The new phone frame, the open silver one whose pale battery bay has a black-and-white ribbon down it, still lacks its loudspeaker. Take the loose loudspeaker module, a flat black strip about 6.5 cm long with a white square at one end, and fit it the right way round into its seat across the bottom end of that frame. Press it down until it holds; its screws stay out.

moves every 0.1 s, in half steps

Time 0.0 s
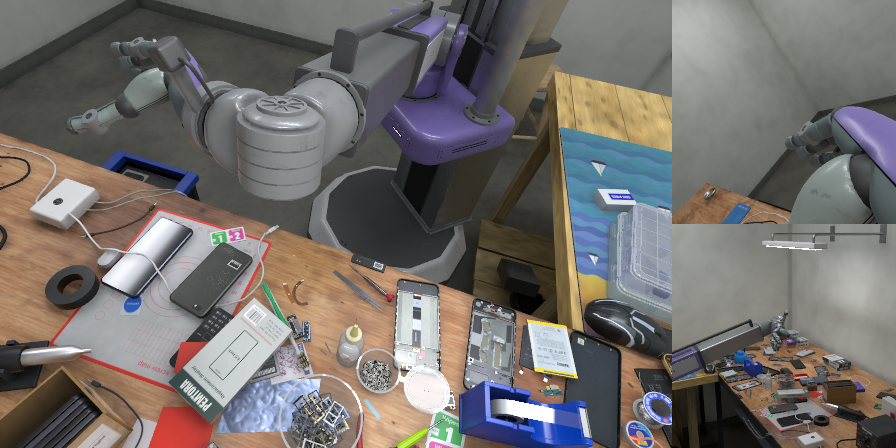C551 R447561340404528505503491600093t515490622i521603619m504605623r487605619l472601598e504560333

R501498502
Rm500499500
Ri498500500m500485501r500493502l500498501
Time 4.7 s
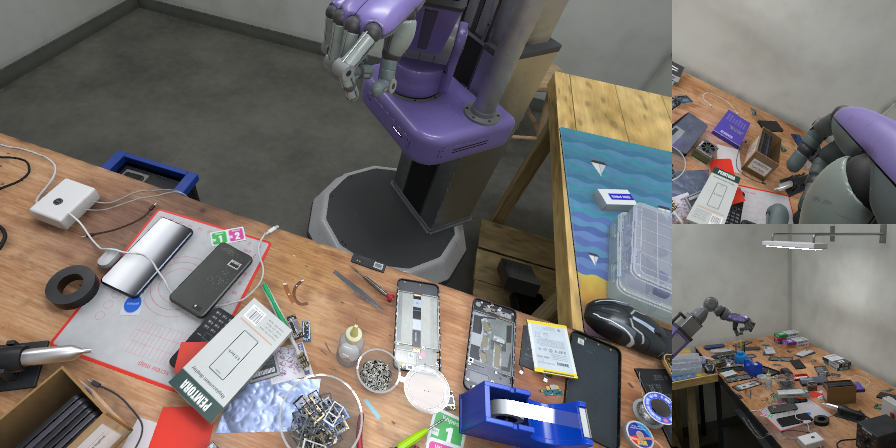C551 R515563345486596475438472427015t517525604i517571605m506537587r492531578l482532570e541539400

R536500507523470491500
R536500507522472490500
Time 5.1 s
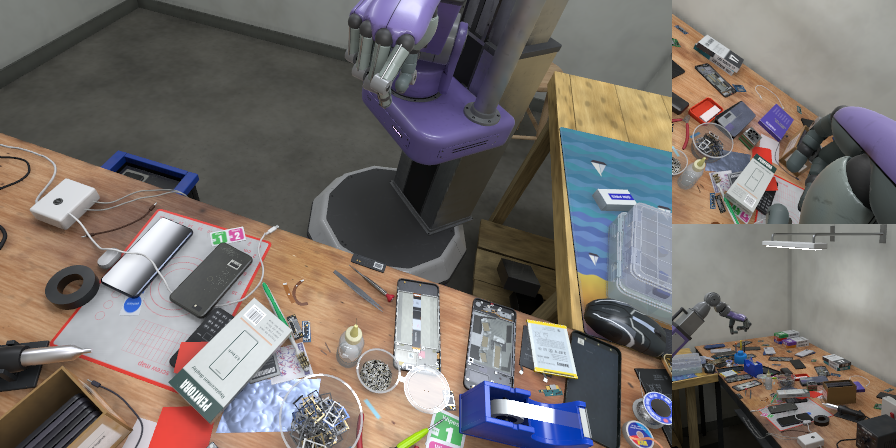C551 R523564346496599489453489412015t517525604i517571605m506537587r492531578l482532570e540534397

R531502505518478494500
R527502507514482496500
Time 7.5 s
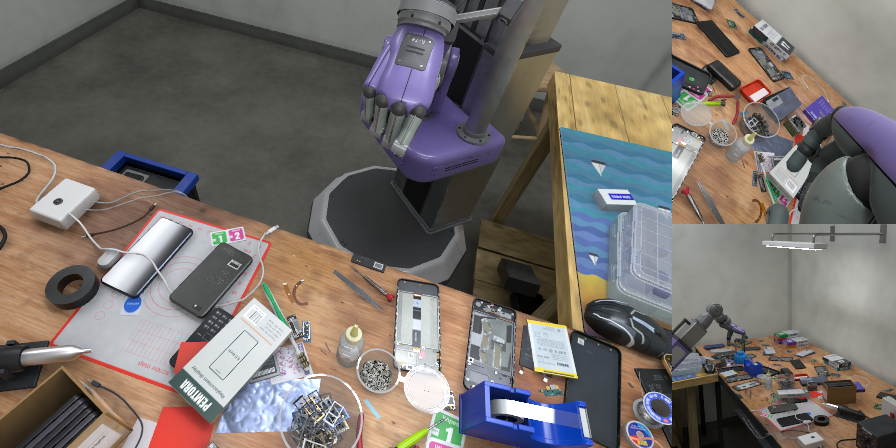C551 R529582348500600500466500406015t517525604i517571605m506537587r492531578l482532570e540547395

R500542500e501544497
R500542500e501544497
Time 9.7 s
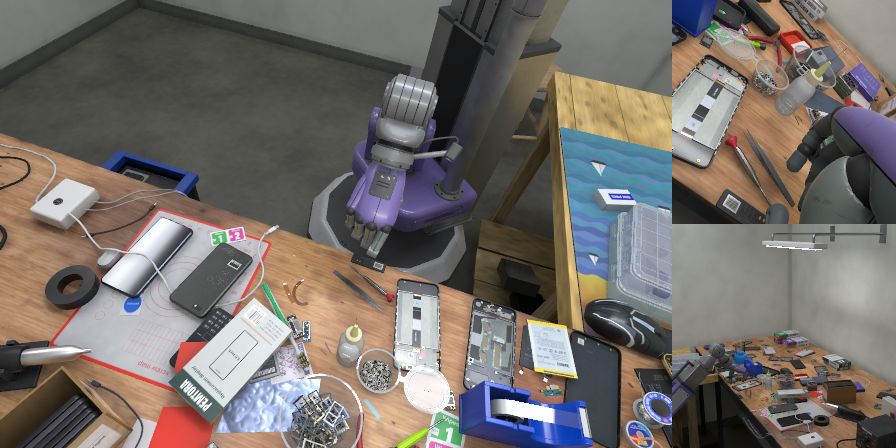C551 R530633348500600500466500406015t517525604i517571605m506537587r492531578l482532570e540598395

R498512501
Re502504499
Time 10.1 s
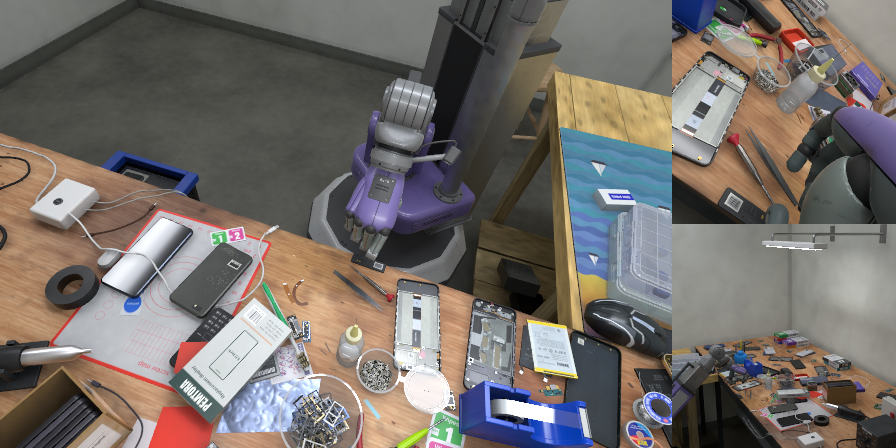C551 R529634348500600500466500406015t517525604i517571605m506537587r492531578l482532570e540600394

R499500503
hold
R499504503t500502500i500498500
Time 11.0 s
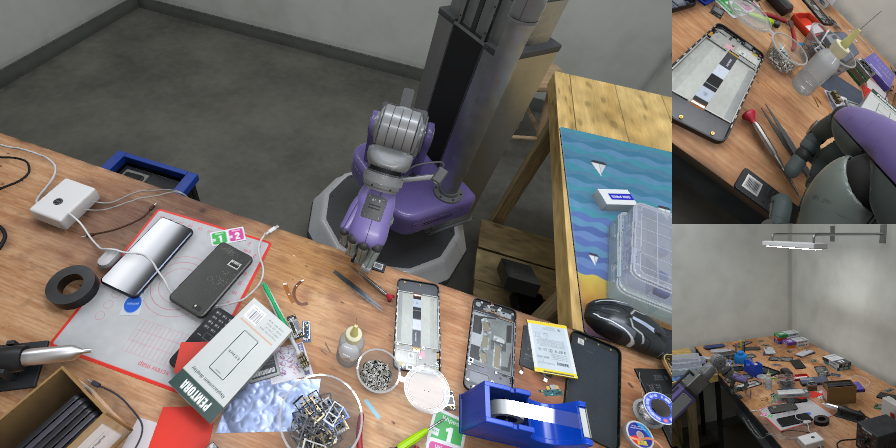C551 R528647348500600500467500406004t518531603i518564603m506536586r492531577l482532570e539611396

R499530503r500500501
R501520502
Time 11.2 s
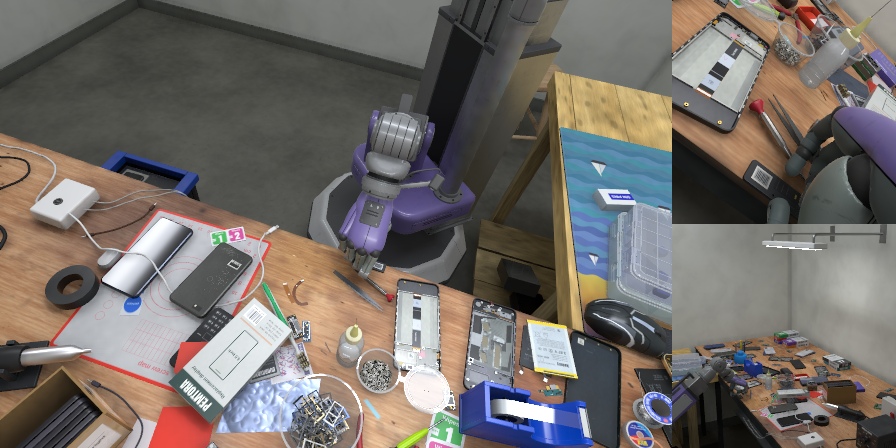C551 R528650349500600500467500406009t518528604i518567605m506537587r492531578l481532570e539614396

R500510500i500501500
hold
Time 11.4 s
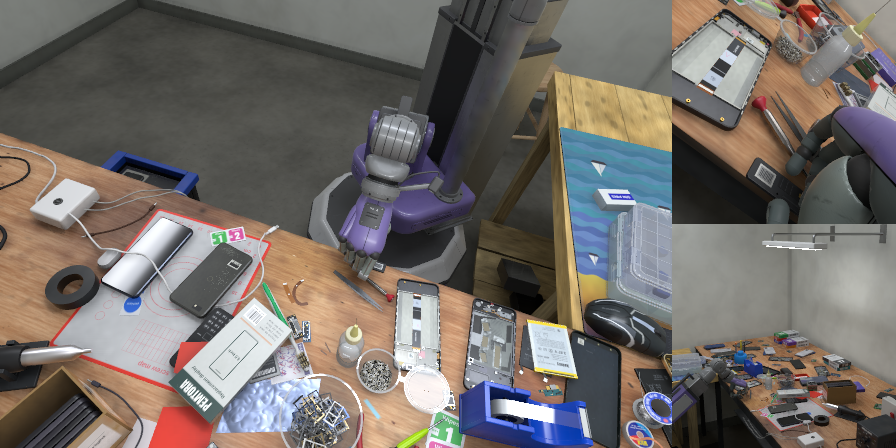C551 R528651349500600500467500406009t518528604i518567604m506537587r492531578l481532570e539615396

hold
Rt500501500
Rt500504500i500498501
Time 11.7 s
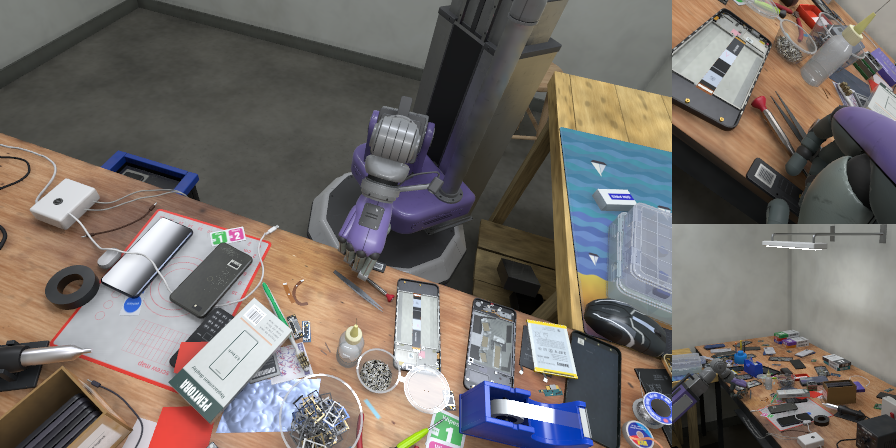C551 R528651348500600500467500406008t518528604i518566604m506537587r492531578l481532570e539615396

Rt500505500i500497501
Ri500497501
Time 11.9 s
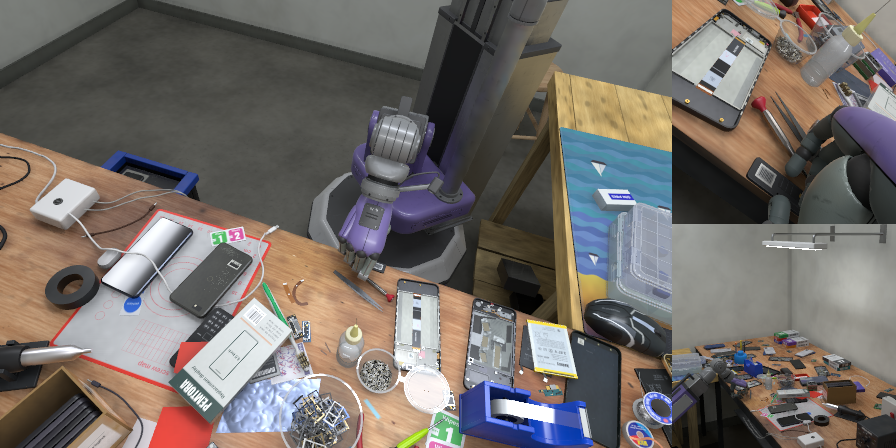C551 R528651348500600499467499406004t518532604i518565604m506537587r492531578l481532570e539615396

Rt500503500i501496501
hold
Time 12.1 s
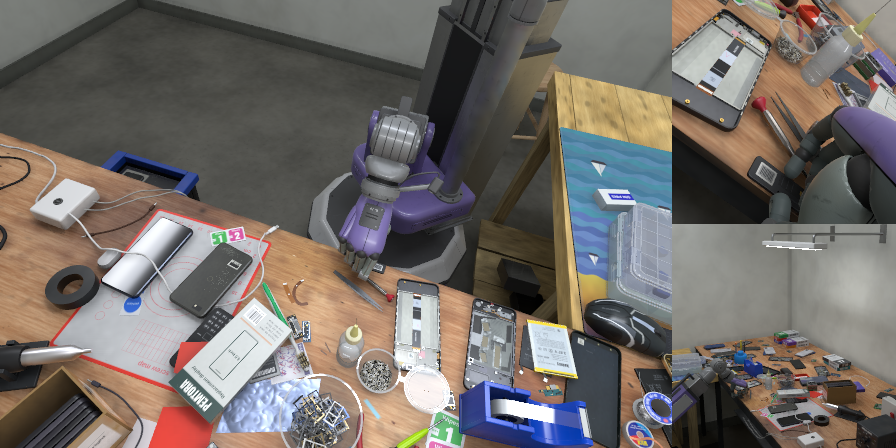C551 R528651348500600499467499406002t518533605i519563604m506537587r492531578l481532570e539615396

Rt500498500i500499501
Rt500500498i500499499m500499499r500500499
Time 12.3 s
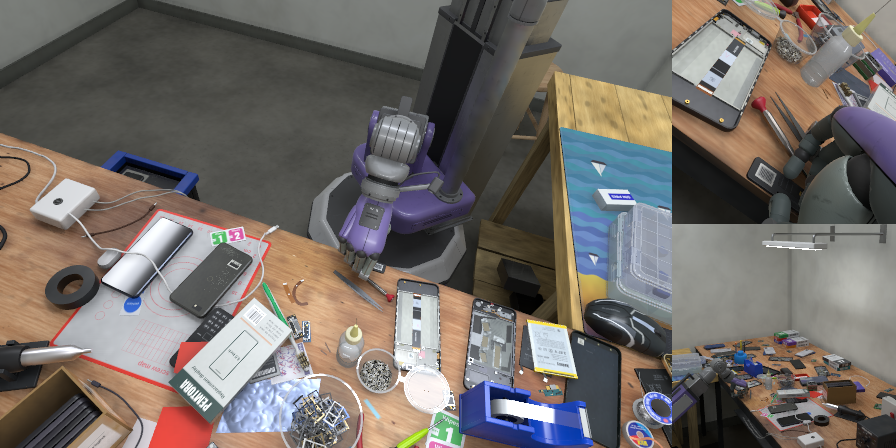C551 R528651348500600499467500406003t518532604i519563604m506537587r492531578l481532570e539615396

Rt500502498i500497499m500498496r500499496l502500497
R500498504m500498496l502499496
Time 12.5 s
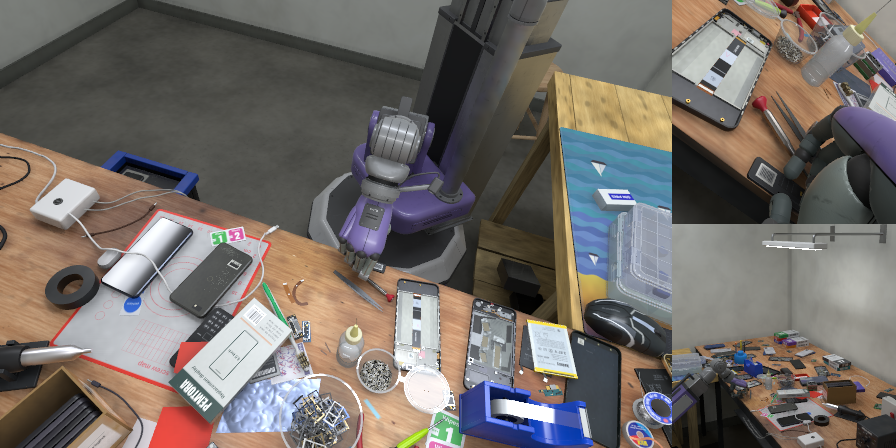C551 R528651348500600500467500406002t518533604i519562603m506535584r492531576l482532569e539615396

R499488503t500504499i500497500m500498496r500499496
R499482503i500497499m500498496r500499496l501499496
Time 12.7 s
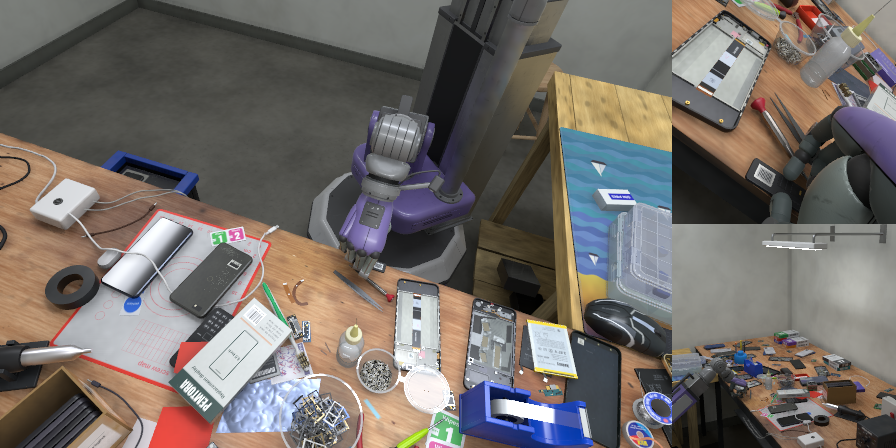C551 R528650348500600500467500406000t518533604i518562604m506534582r492530574l483531566e539615396

R499476503t500504499i501496499m500498496r500499496l501499496
R499474503i501496498m500499496r500499496l501500496
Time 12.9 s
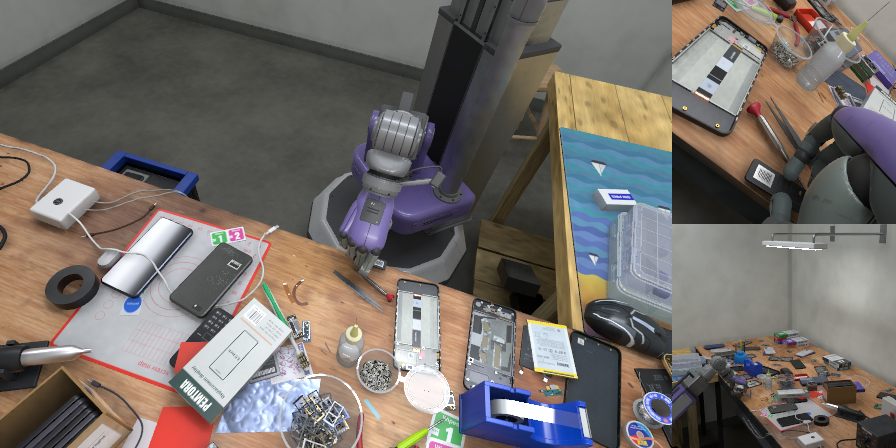C551 R528648349500600500467500406000t518533604i519562604m507533579r492529572l483530563e539613396

R500472500t500504498i501495498m500499496r500499496l501500497
R500478500t500505498m500499496r500499496l501500498
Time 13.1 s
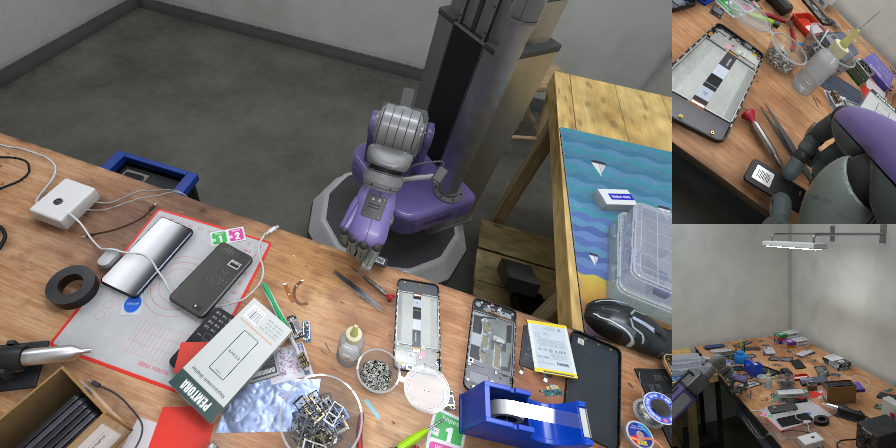C551 R528645349500600500467500406000t518533604i519561604m507532577r492529570l483530561e539610396

Rm500500497r500500496l501500498
hold
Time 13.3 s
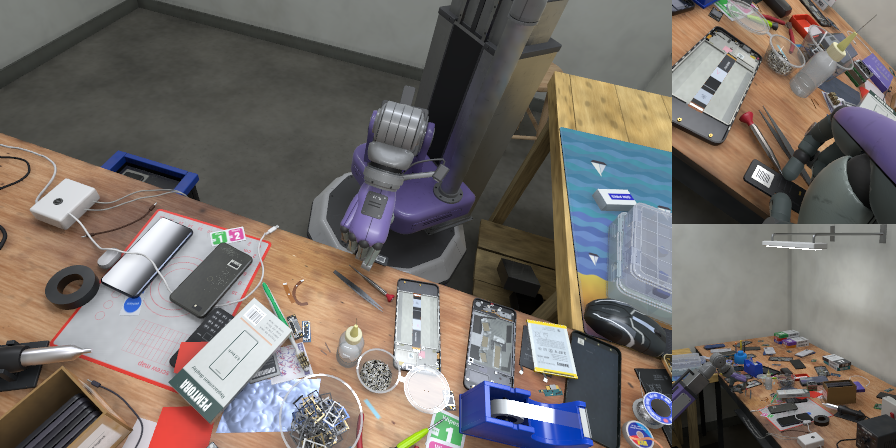C551 R528644349500600500467500406000t518533605i519561604m507532575r492529568l483530560e539609396

Rm500500498
hold
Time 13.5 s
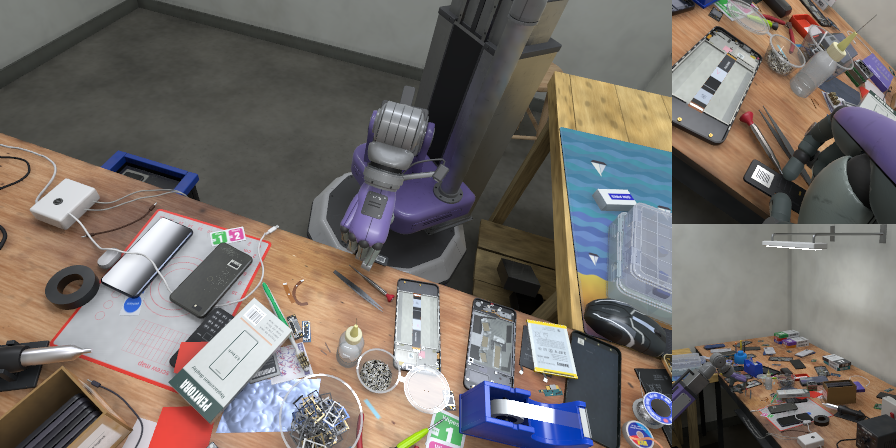C551 R528644349500600500467500406000t517533605i519561604m507532574r492529567l483530559e539609396

R510494494501496497500m500500498r499500497l500501500
R528490484500492493500
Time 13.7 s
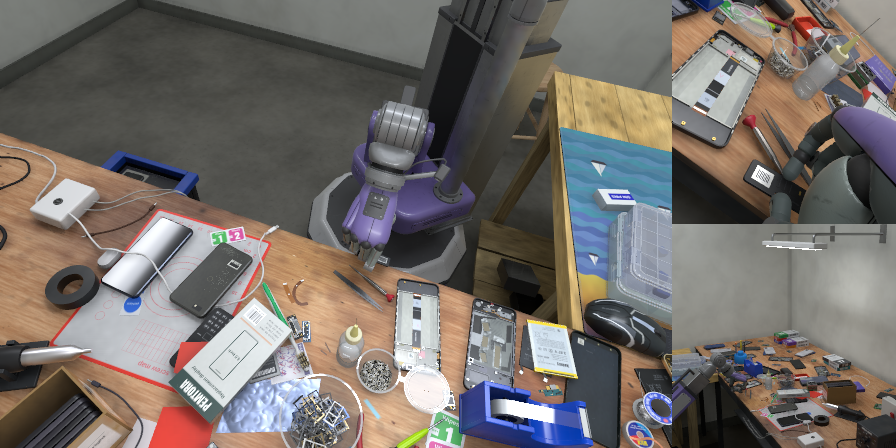C551 R530644348501600500468501405000t517533605i519561604m507532573r492529567l483531559e539609395

R544490477498490489500
R555492470498490485500
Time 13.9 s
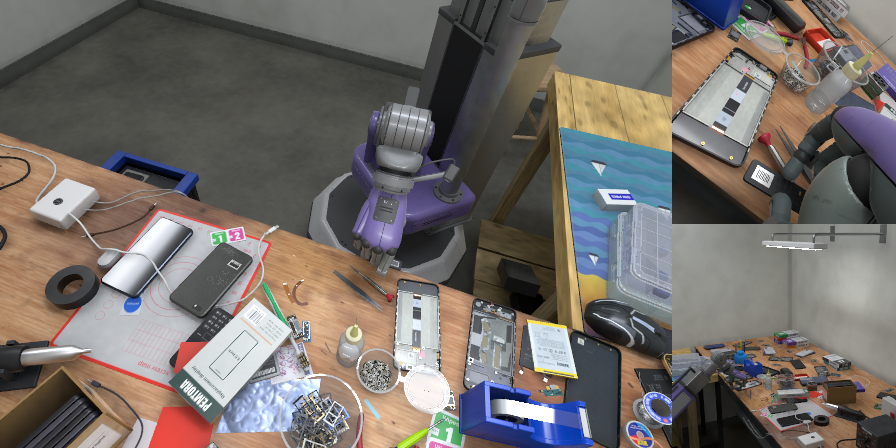C551 R535643345505600500472502404000t517533605i519561604m507532573r492529566l483531558e541608393

R558498468498490485500
R557506467498488485500
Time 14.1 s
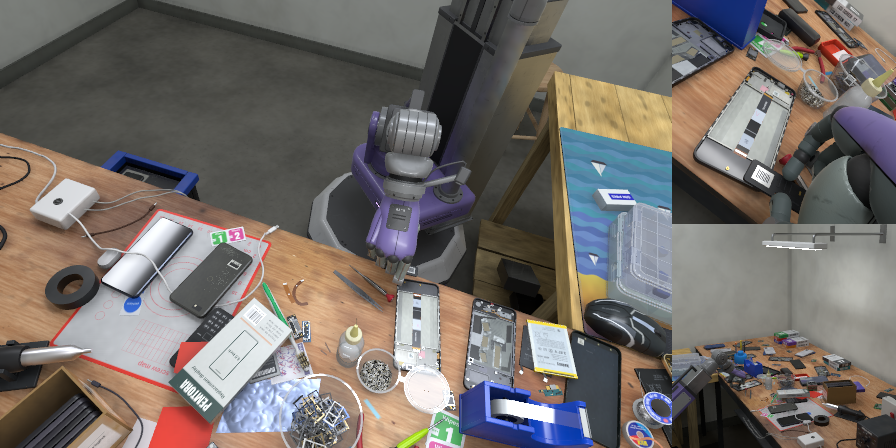C551 R542643341511599500476503403000t517533605i519561604m507532572r492529566l483531558e543607390

R547514473499488487500
R536518479499490487500
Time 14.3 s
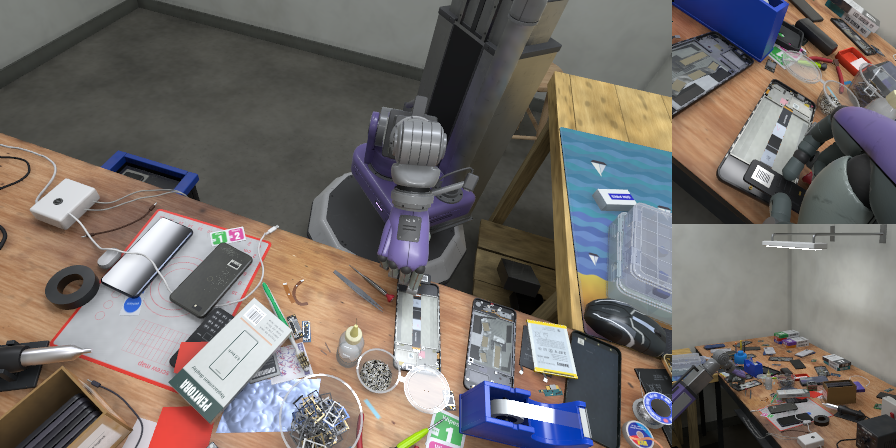C551 R547645338516599501480504402000t517533605i519561604m507532572r492529566l483531558e544609387

R523518489498492489500
R511518496498494492500
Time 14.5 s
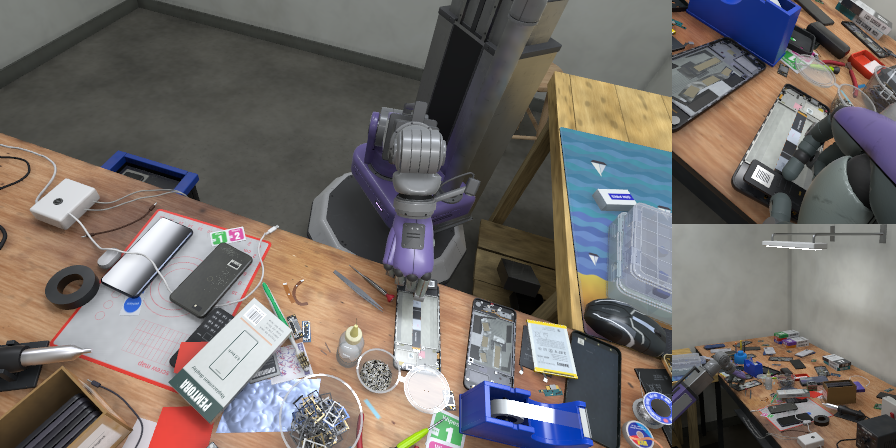C551 R549647337519598501483504402000t517533605i519561604m507532572r492529566l483531558e544610386

R503512498499496494500
R500504500
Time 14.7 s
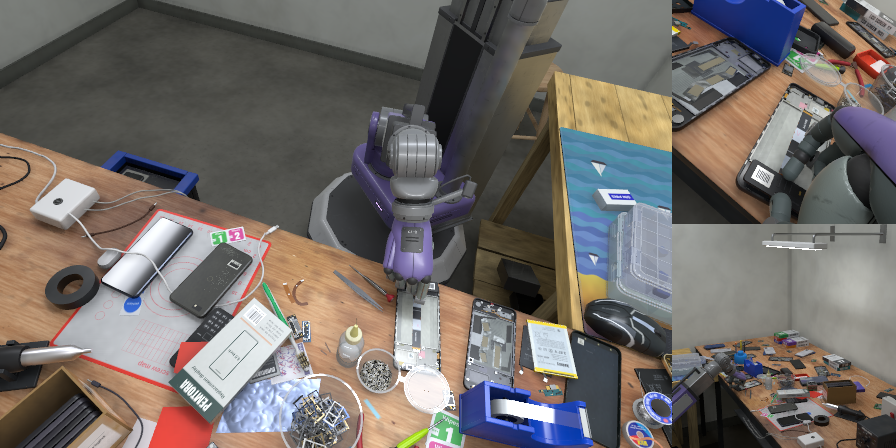C551 R550648337521598501484504401000t517533605i519561604m507532572r492529566l483531558e544612385

hold
hold
R498500501
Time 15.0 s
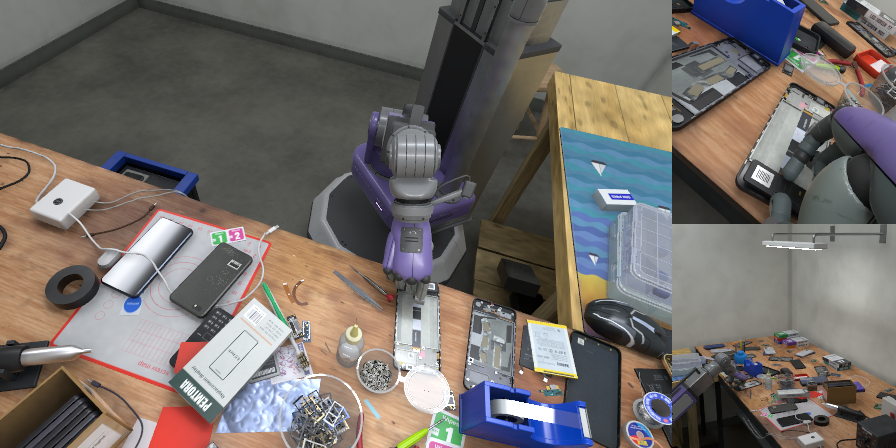C551 R550648337521598501484504401000t517533605i519561604m507532572r492529566l483531558e543612385

R498502501
R500504500
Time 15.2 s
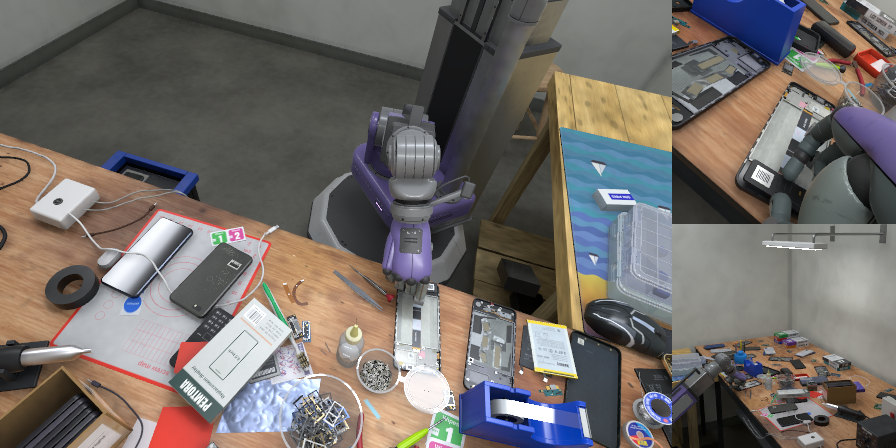C551 R549649337521598501484504401000t517533605i519561604m507532572r492529566l483531558e543613385

R501504502
hold
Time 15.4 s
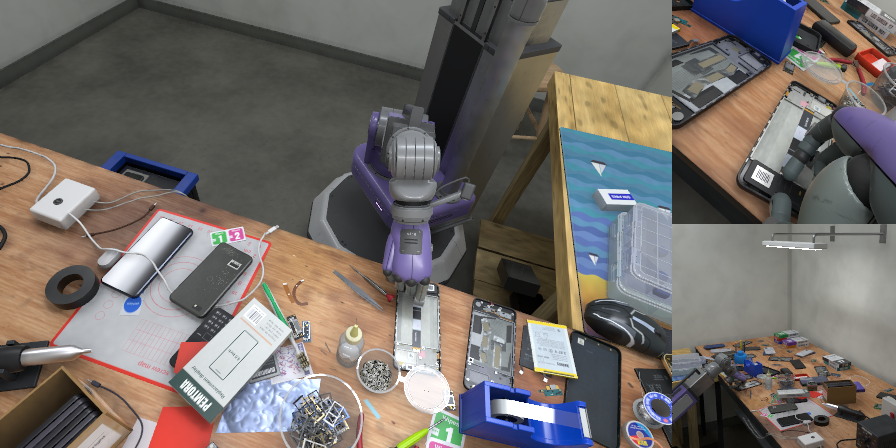C551 R550649337521598501484504401000t517533605i519561604m507532572r492529566l483531558e544613385

hold
hold
Rt500502499i500498499r500500499
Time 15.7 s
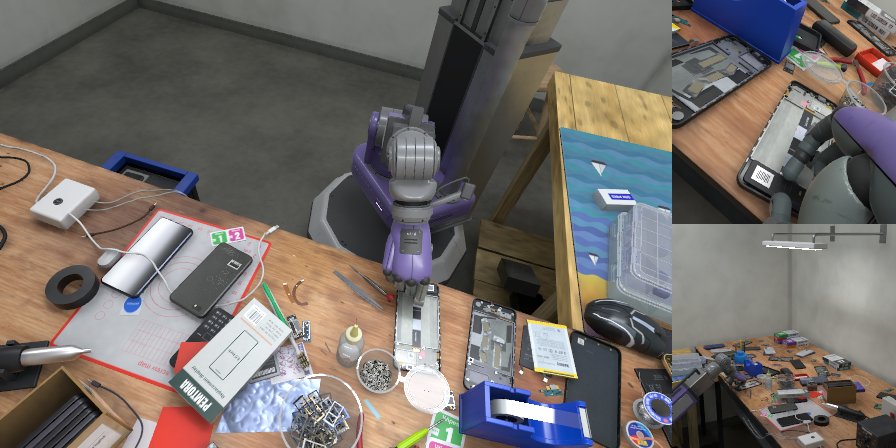C551 R550649337521598501484504401000t517533605i519561604m507532572r492529566l483531558e544613385

Rt500501500i500501500r500499500l501500500
Rt500499500r499500500l500500499
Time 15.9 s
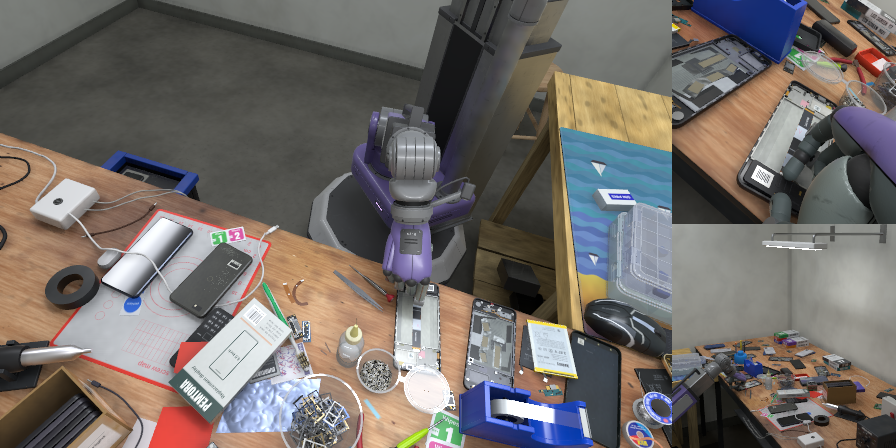C551 R550649337521598501484504401000t517533605i519562604m507532572r492529566l483531558e544613385

Rr500500499l499500500
Rt500497500i500502500m500500502r500501502l500500502
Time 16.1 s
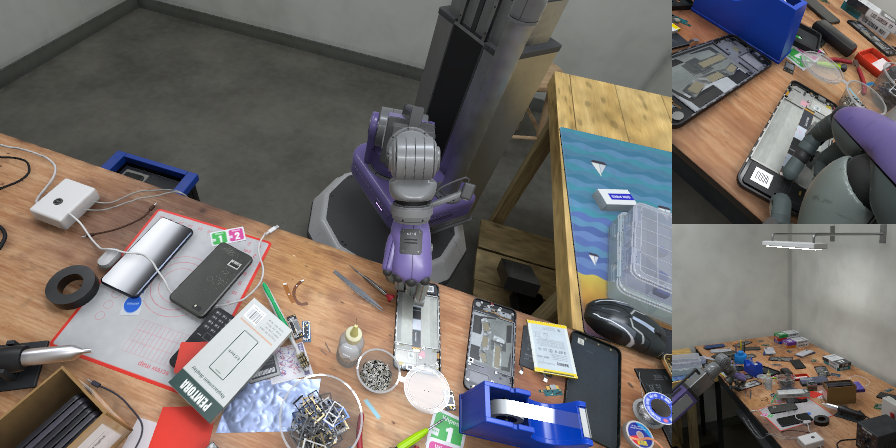C551 R550649337521598501484504401000t517533605i519562604m507532572r491528566l482531558e544613385

Rm500502508r500500504l500500507
Ri499502500m500502510r500500506l500500505
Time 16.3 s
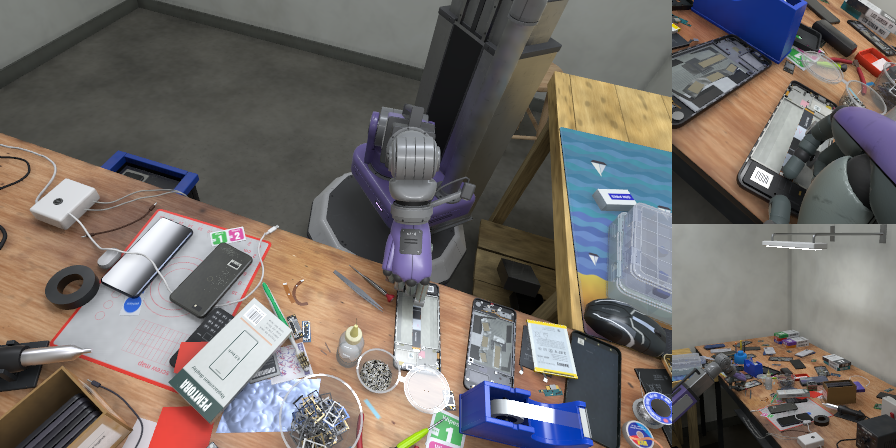C551 R550649337521598501484504401003t517531605i519564605m507533575r492529569l482531560e544613385

Rm500503509r500500505l501500506
R498496501t500500499m500502506r500501503l501501505
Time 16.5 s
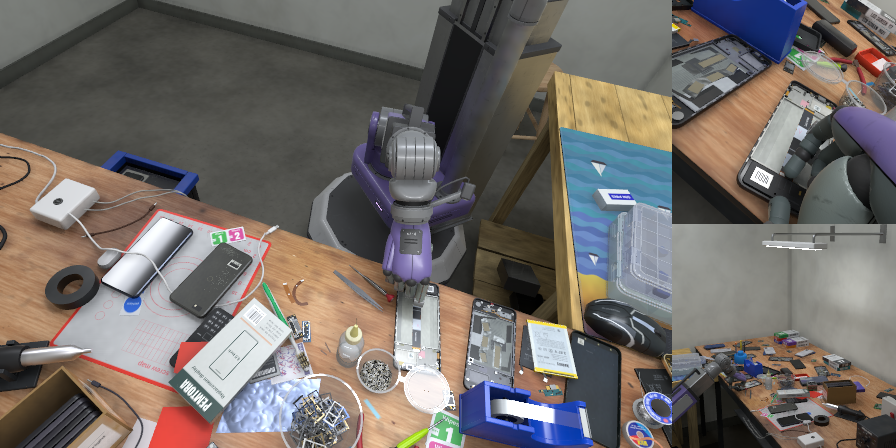C551 R550649337521598501484504401004t518531605i518565605m507534582r492529572l482531564e544613385

R498492501r500501503l500500505
R499486503494500506500m500501503r500501503
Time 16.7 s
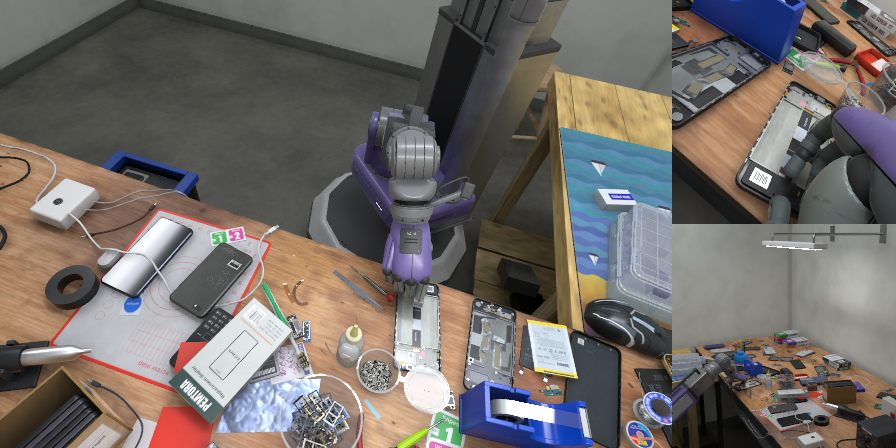C551 R549649337521598501484504401005t518531604i518565605m507535585r492530575l482531567e543613385

R500480504483500515500r500501502l500501502
R501476506475500521500r500501502l500501502
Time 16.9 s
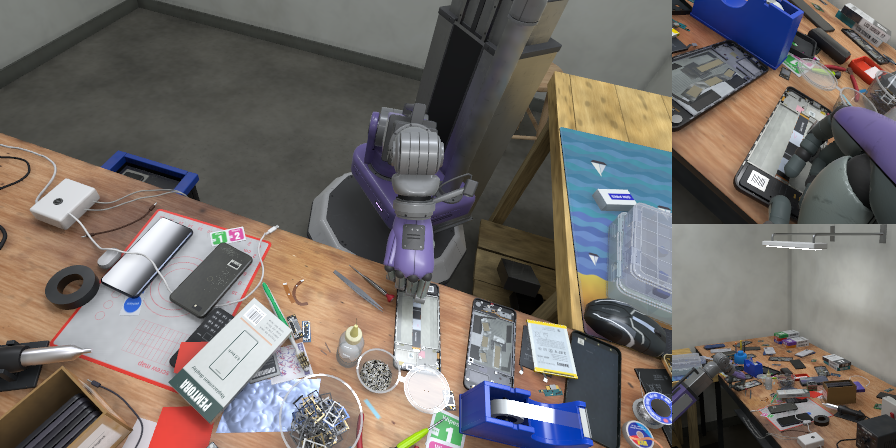C551 R549647337516599495485498401005t518531604i518565605m507536586r492530577l482531568e545612388

R500478507472500523500
R497482506472500523500l500501502
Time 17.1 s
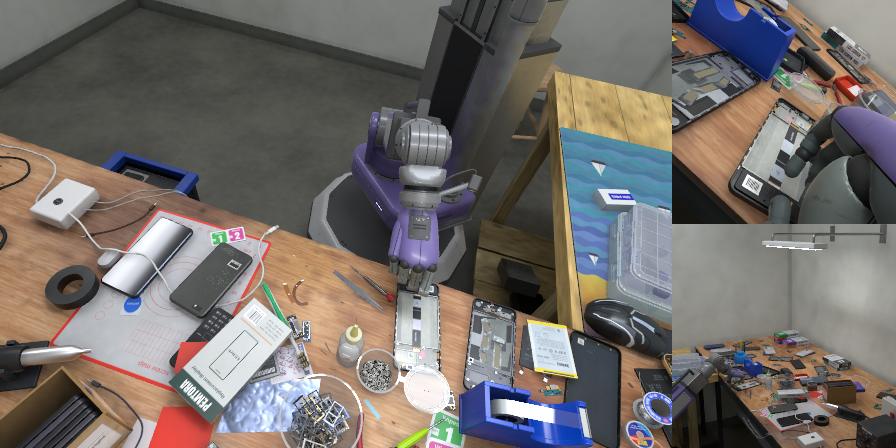C551 R549645337508599485485487402005t518531604i518565605m507536587r492531578l482532569e548613393

R497486506475500521500
R496490505482500517500
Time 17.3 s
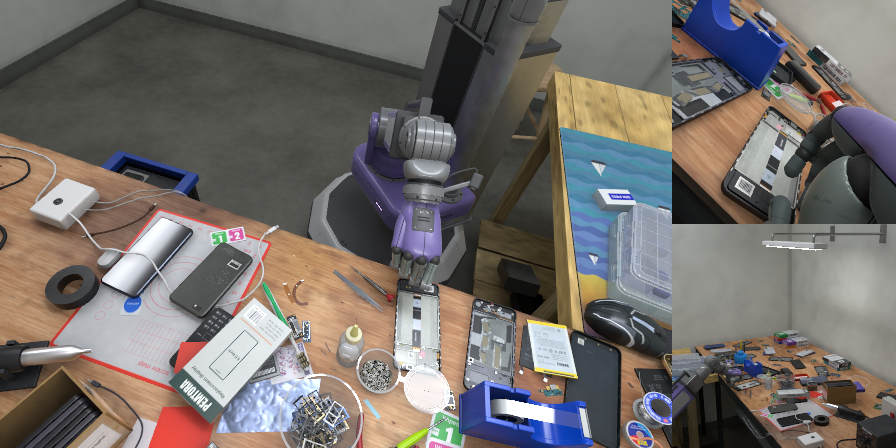C551 R548643337500597476487476404005t518531604i518565605m507536587r492531578l482532570e551615397

hold
hold
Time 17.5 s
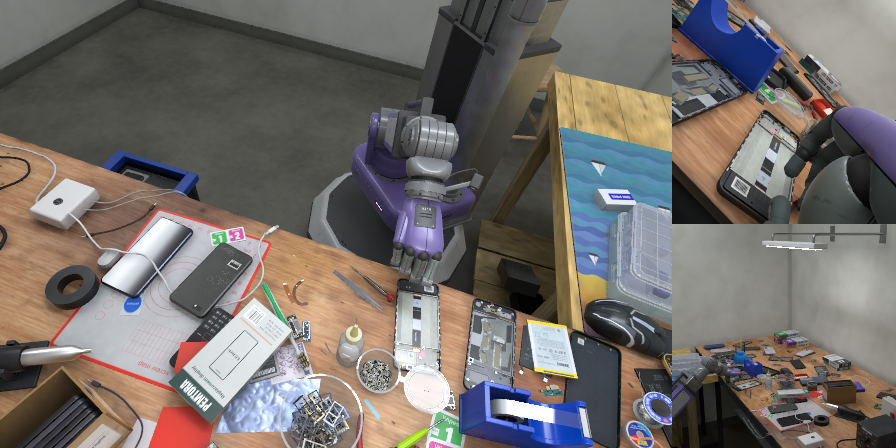C551 R548643337496596473488473405005t518531604i518565605m507536587r492531578l482532570e552616398

hold
Rt504502501i500503502m499501501
Rt524514503i498518508m499507514r499501505l500501502
